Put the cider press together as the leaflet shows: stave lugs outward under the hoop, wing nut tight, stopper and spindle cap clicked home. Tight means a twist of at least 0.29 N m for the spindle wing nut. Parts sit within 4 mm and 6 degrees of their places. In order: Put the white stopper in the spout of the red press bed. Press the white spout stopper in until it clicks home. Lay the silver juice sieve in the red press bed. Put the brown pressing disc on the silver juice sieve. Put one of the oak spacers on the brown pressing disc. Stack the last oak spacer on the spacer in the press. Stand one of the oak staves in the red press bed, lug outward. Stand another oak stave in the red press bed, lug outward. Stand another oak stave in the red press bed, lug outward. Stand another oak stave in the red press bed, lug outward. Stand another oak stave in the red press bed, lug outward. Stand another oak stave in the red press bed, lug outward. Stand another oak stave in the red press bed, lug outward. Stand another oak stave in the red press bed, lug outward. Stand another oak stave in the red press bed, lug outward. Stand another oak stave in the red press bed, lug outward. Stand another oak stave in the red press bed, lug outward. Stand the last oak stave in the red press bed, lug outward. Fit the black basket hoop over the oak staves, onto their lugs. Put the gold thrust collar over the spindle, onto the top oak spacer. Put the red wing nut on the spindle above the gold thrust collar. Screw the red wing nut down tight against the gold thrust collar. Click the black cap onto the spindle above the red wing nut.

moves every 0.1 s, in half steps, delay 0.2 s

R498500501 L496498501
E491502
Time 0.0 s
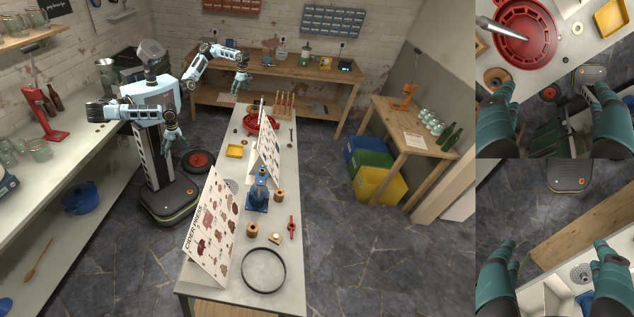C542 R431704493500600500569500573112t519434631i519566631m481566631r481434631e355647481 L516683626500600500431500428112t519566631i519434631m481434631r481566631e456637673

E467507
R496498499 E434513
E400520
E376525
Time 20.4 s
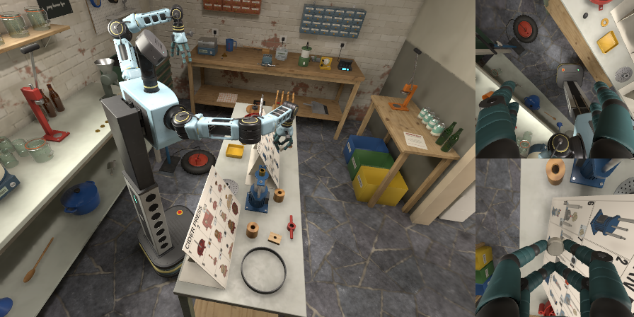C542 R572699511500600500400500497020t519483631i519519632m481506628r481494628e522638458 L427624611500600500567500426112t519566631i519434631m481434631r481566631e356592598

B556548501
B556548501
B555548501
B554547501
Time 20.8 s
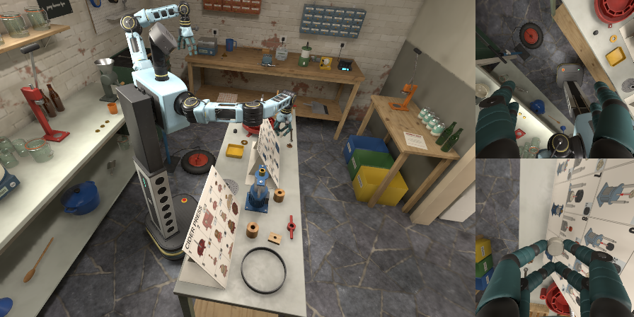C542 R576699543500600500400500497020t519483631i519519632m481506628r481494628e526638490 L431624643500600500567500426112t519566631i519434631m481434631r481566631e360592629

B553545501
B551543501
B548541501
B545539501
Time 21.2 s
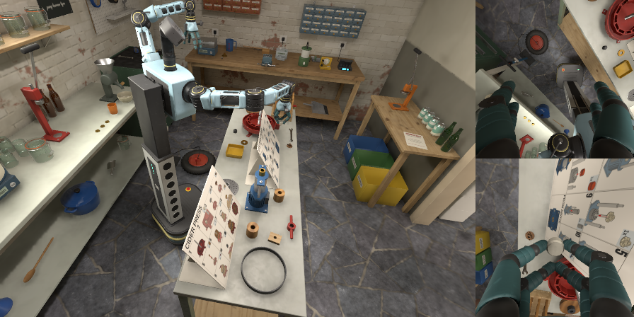C542 R579699571500600500400500497020t519483631i519519632m481506628r481494628e529638513 L434624669500600500568500426112t519566631i519434631m481434631r481566631e362592652

B542537501
B539534501
Ri500476489 B535530500
B531526500
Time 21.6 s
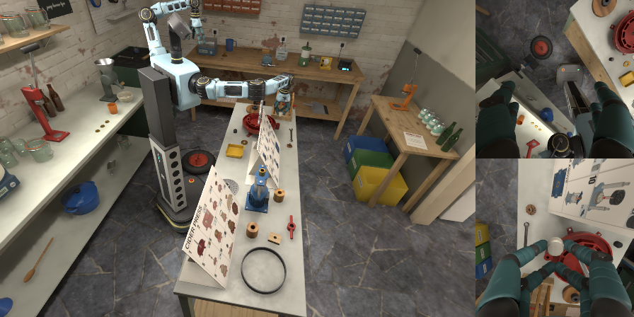C542 R582699597500600500400500496020t519483631i519519632m481506628r481494628e532638539 L436625695500600500568500426112t519566631i519434631m481434631r481566631e365592678

B527523500
B523520501
B518516501
B513511500
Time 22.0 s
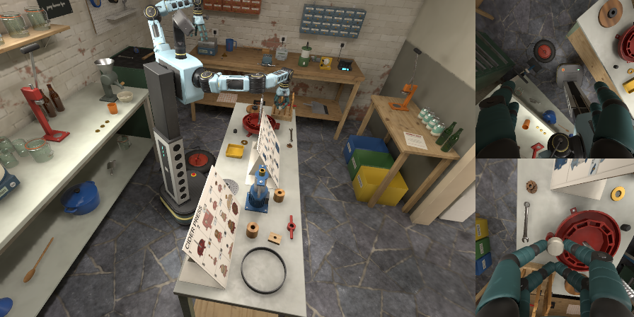C542 R584699615500600500400500496020t519483631i519519631m481506628r481494628e534638557 L438625714500600500568500427112t519566631i519434631m481434631r481566631e367592695

B508507500
hold
hold
hold
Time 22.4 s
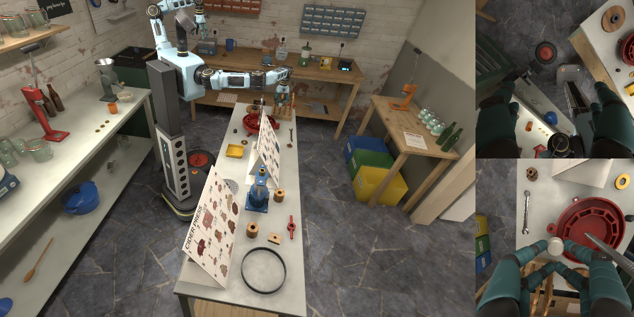C542 R585699624500600500400500496020t519483631i519519631m481506628r481494628e535638565 L439625722500600500568500427112t519566631i519434631m481434631r481566631e367592703

hold
hold
hold
hold
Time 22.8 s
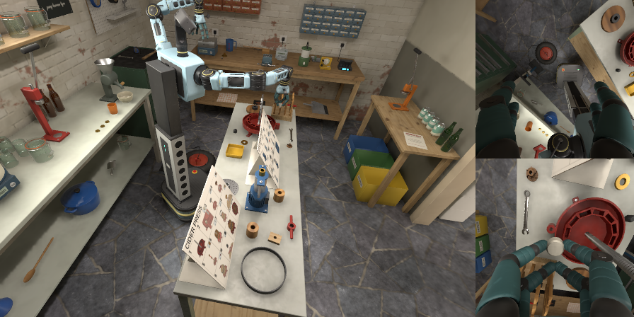C542 R585699623500600500400500496020t519483631i519519631m481506628r481494628e535638565 L439624721500600500568500427112t519566631i519434631m481434631r481566631e368592704

hold
hold
R500518500
R503544505
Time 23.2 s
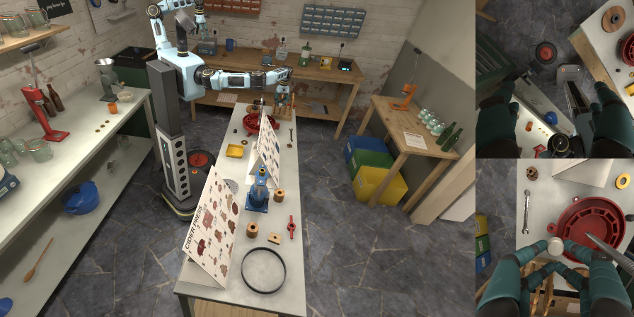C542 R585699623500600500400500496020t519483631i519519631m481506628r481494628e535638565 L439624721500600500568500427112t519566631i519434631m481434631r481566631e368592704

R508582508500502500500
R511608511t500515495i500473488m500489494r500511494
R513624514501502498500t500518493i500469485m500485492r500515492
R513624512t500521491i500466481m500481489r500519489
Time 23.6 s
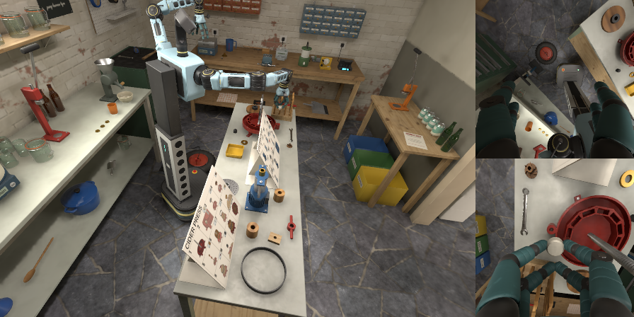C542 R586706624500600500400500496020t519483631i519519631m481506628r481494628e536640567 L439624721500600500568500427112t519566631i519434631m481434631r481566631e368592704

R510604509501502496500t500524489i500463478m500478486r500521486
R507574506t500526488i500461476m500476484r500524484
R503540503t500527486i500459473m500474481r500526481
R499516502r500526482
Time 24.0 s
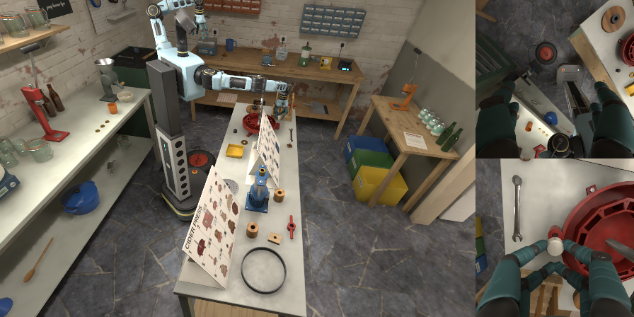C542 R589727626500600499400500497019t519483631i519518631m481505627r481495627e537648575 L439624721500600500568500427112t519566631i519434631m481434631r481566631e368592704

Rt500524489i500462477m500478485r500522485
Rt500518493i500469484m500485491r500515491
Rt500512496i500477490m500493496r500507496
hold
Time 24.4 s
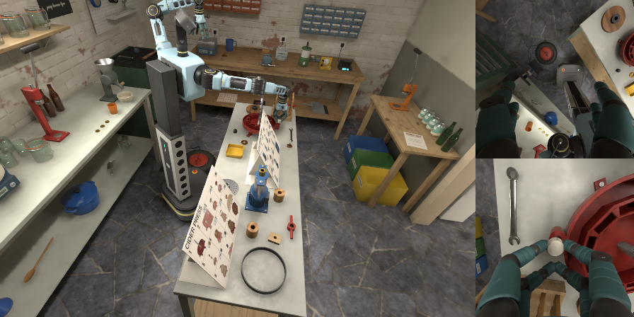C542 R590733627501600500400501498018t519484631i519518631m481505627r481495627e537651577 L439624721500600500568500427112t519566631i519434631m481434631r481566631e368592704

hold
R496500499m500492496
R495500497498500499500
R493502496
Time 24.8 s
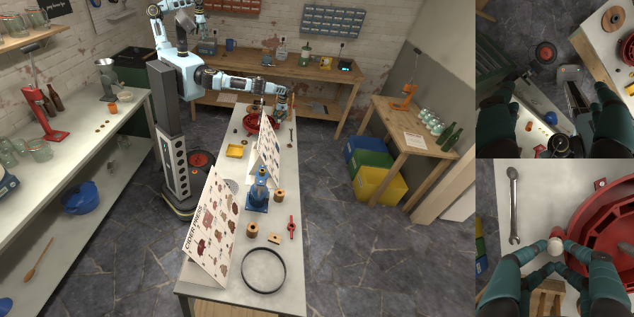C542 R590733627501600500400501498019t519483631i519518631m481506627r481494627e537651577 L439624721500600500568500427112t519566631i519434631m481434631r481566631e368592704

R493502496
R492504498
R495508497
R496510499
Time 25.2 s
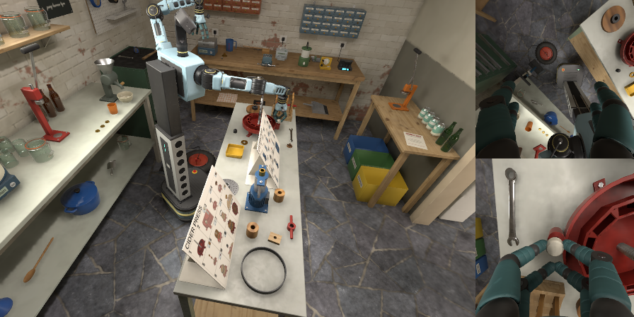C542 R589733627501600499400501498019t519483631i519518631m481506627r481494627e537651577 L439624721500600500568500427112t519566631i519434631m481434631r481566631e368592704

R498512499
R498512499
R498512499
R498512499
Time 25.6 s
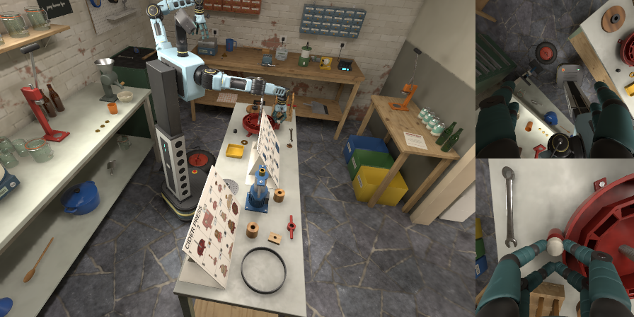C542 R589736626501600499400501498019t519483631i519518631m481506627r481494627e537652577 L439624721500600500568500427112t519566631i519434631m481434631r481566631e368592704

R498512499
R499510498
R498498499
R499498498t500516494i500474488m500488494r500512494
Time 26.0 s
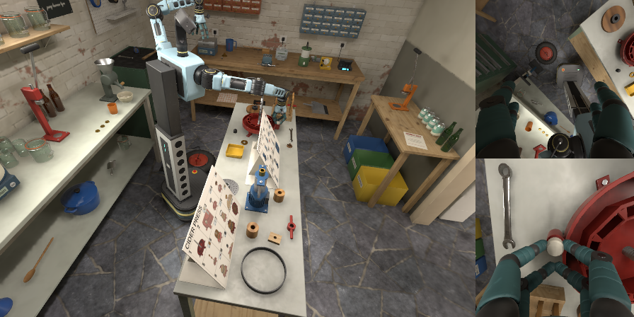C542 R589738627501600499400501498019t519483631i519518631m481506627r481494627e537653578 L439624721500600500568500427112t519566631i519434631m481434631r481566631e368592704

hold
hold
hold
hold
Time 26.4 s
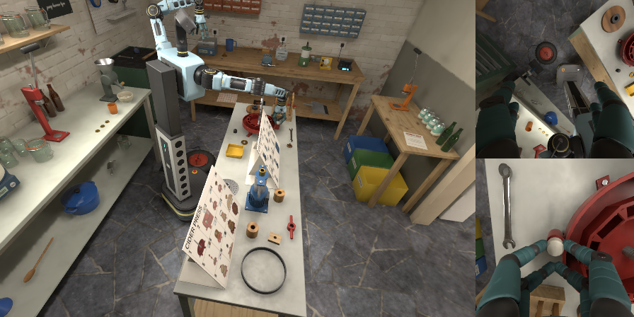C542 R589737627501600499400501498019t519483631i519518631m481506627r481494627e537653578 L439624721500600500568500427112t519566631i519434631m481434631r481566631e368592704

Rm500489494r500511494
R499502498t500513495i500478490m500492496r500508496
R499506498
R499510498t500514495i500476489m500491495r500509495
R499514498t500517493i500472486m500487493r500514493
R499518498t500521491i500467482m500482489r500518489
R499522498t500524489i500464479m500478486r500522486
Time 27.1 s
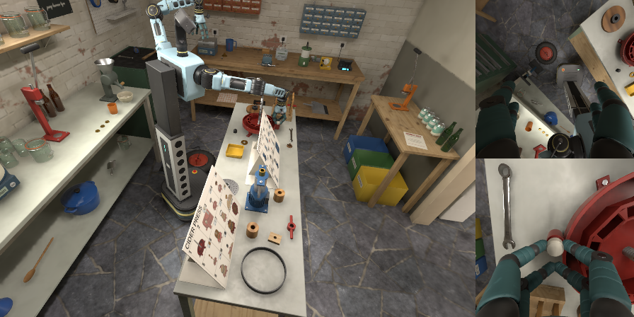C542 R589738627501600499400501498019t519483631i519518631m481506627r481494627e537653578 L439624721500600500568500427112t519566631i519434631m481434631r481566631e368592704

R499526498t500527486i500461475m500474482r500525482
R502502499t500531483i500458472m500471478r500529478
R502502499t500532482i500458472m500471477r500529477
hold
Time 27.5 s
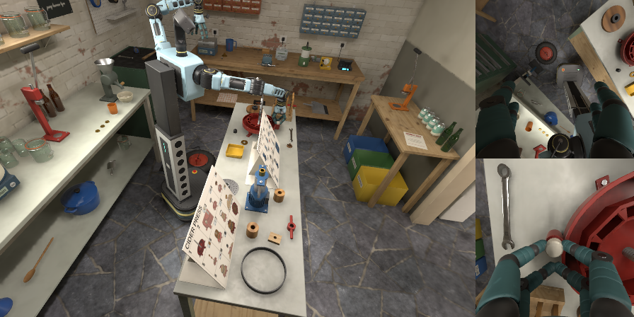C542 R588738627501600498400501498018t519482631i519516630m481505627r481495627e537654579 L438624721500600500568500427112t519566631i519434631m481434631r481566631e368592704

Rt500530483i500457471
hold
hold
Rt500531483i500456469m500470476r500530476
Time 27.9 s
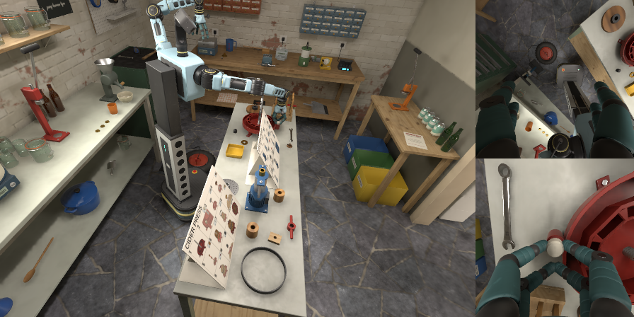C542 R589738627501600499400501498018t519484630i519517631m481505627r481495627e537653578 L439624721500600500568500427112t519566631i519434631m481434631r481566631e368592704

R499506498500500500500r500531476
R499510498i500455468
R499514498
R499520498
R499524498
R501500498
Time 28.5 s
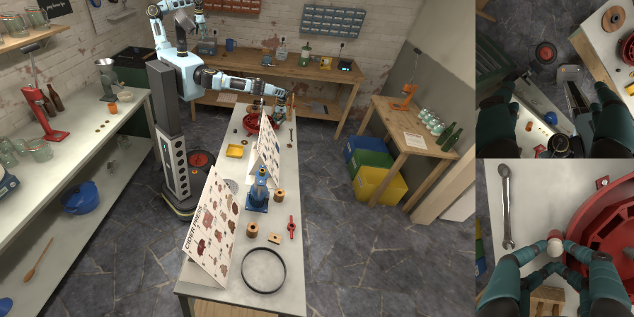C542 R589738627501600498400501498018t519483630i519517630m481505627r481495627e537653579 L439624721500600500568500427112t519566631i519434631m481434631r481566631e368592704

hold
hold
hold
R499502498
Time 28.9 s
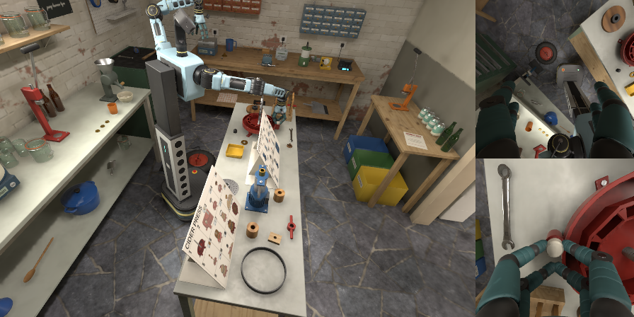C542 R589738627501600498400500498018t519483630i519517630m481505627r481495627e537654579 L439625722500600500568500427112t519566631i519434631m481434631r481566631e368592704

hold
hold
R499506498
R499510498
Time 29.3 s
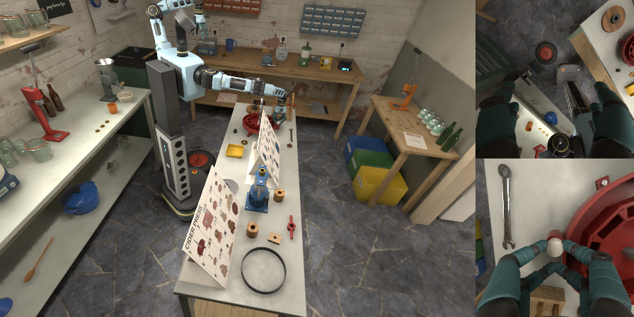C542 R589738627501600498400501498018t519484630i519517630m481505627r481495627e537653578 L439624721500600500568500427112t519566631i519434631m481434631r481566631e368592704

R499514498
R499520498
R499524498
R499528498
R501532498
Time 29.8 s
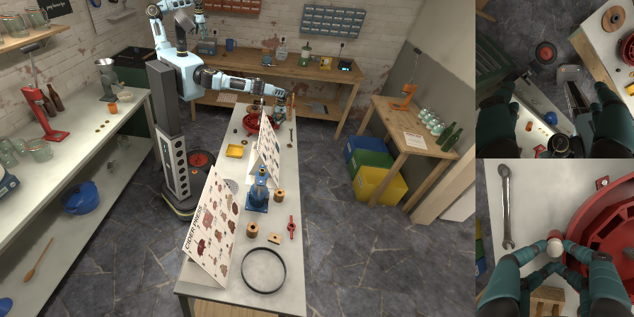C542 R588738627501600498400501498017t519483630i519517630m481505627r481495627e537654579 L438624721500600500568500427112t519566631i519434631m481434631r481566631e368592704

R501534498t500532482i500457470
R504504499500500500500
R502504499502500501500
hold
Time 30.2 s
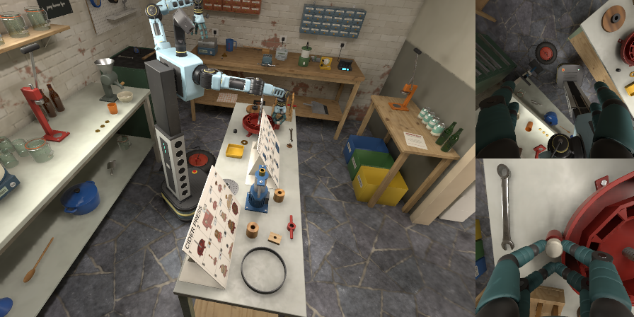C542 R588738627501600498400501498017t519482630i519516629m481505627r481495627e537654580 L438624721500600500568500427112t519566631i519434631m481434631r481566631e368592704

R501504498
hold
hold
R499504498
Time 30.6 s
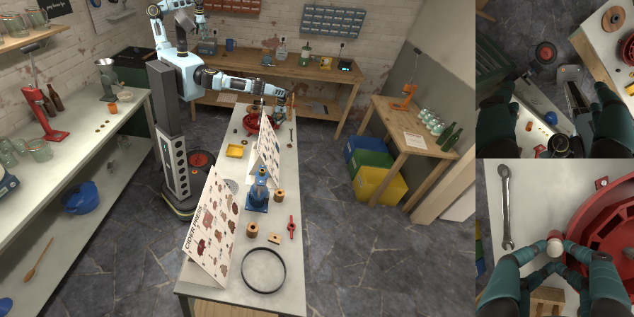C542 R588738627500600498400500498017t519483630i519517630m481505627r481495627e537654579 L439624721500600500568500427112t519566631i519434631m481434631r481566631e368592704

R499502498
R499500498
R499498498
hold
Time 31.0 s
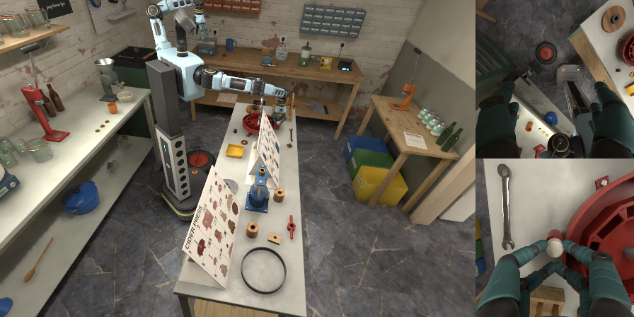C542 R588738627500600498400500498017t519483630i519517630m481505627r481495627e537654579 L439624721500600500568500427112t519566631i519434631m481434631r481566631e368592704

Ri500456468
R498498499t500527487i500460475m500475482r500525482
Rt500521491i500467483m500482489r500518489
Rt500516495i500475489m500490495r500511495
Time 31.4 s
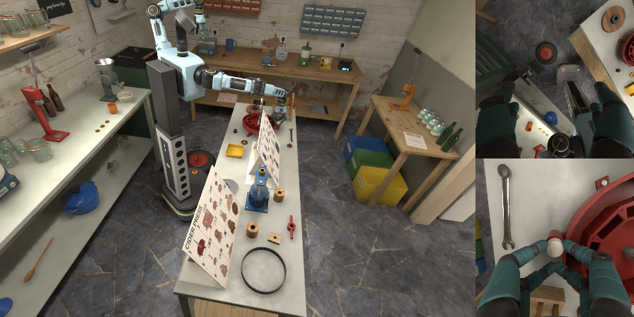C542 R589738626500600498400500498018t519483630i519517630m481505627r481495627e537653578 L439624721500600500568500427112t519566631i519434631m481434631r481566631e368592704

hold
Rm500489494r500511494
hold
hold
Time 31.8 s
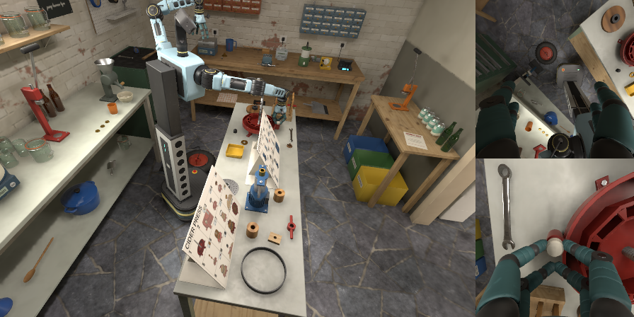C542 R589738627501600498400501498019t519483631i519518631m481505628r481494628e537653578 L439624721500600500568500427112t519566631i519434631m481434631r481566631e368592704

Rt499515495i500475489m500490495r500510495
hold
R499500498i500476490m500491495r500509495
Rt500514495
Ri500477490m500492496
Rt500515495i500475489m500490495r500510495
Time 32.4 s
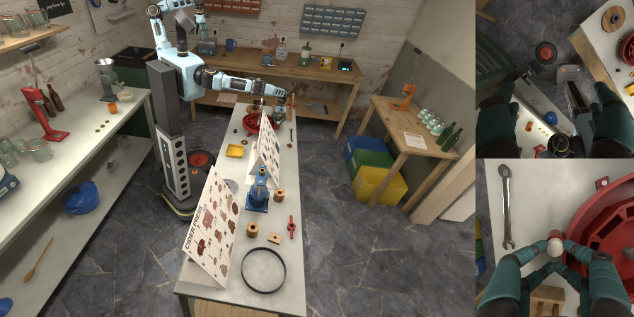C542 R589738626501600498400501498019t518483631i519518631m481506628r481494628e537653578 L439624721500600500568500427112t519566631i519434631m481434631r481566631e368592704

Rt500514495i500477490m500492496r500508496
Rt500515494i500475489m500490495r500510495
Rt500518492i500470485m500485491r500515491
R497498497t500521491i500467482m500482489r500518489
R497496497t500519491i500468483m500483490r500517490
R498492499t500513495i500476490m500492496r500508496
R498490499
Ri499476489m500491495r500509495
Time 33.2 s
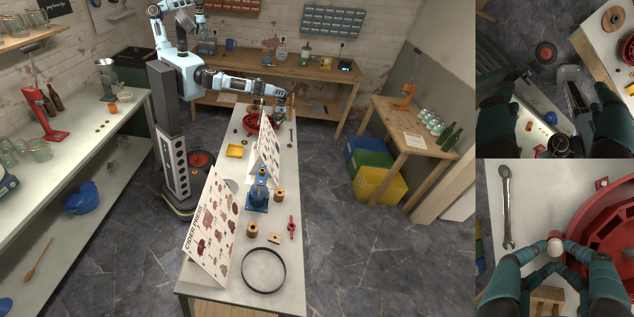C542 R589737626501600498400501498019t518483631i519518631m481505627r481495627e537653578 L439624721500600500568500427112t519566631i519434631m481434631r481566631e368592704

Rt501514495i499475489
hold
hold
hold
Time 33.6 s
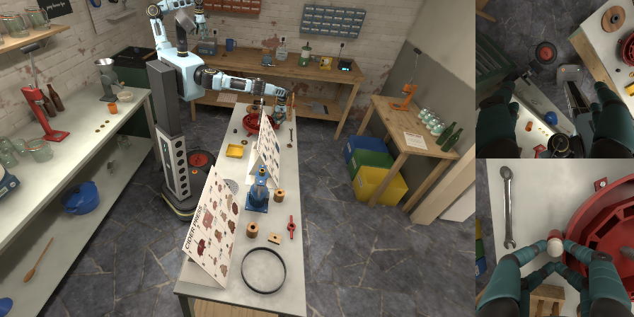C542 R589737626501600499400501498019t519483631i519518631m481506627r481494627e537653577 L439624721500600500568500427112t519566631i519434631m481434631r481566631e368592704

R499486498
R499474498
R499474498
R496486499
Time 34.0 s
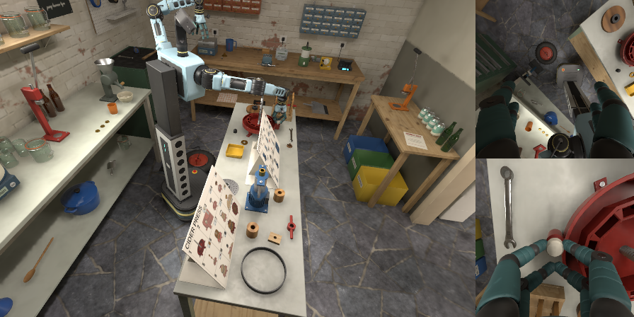C542 R589735626501600499400501498019t519483631i519518631m481506627r481494627e537652577 L439624721500600500568500427112t519566631i519434631m481434631r481566631e368592704

hold
hold
hold
hold
R496502499
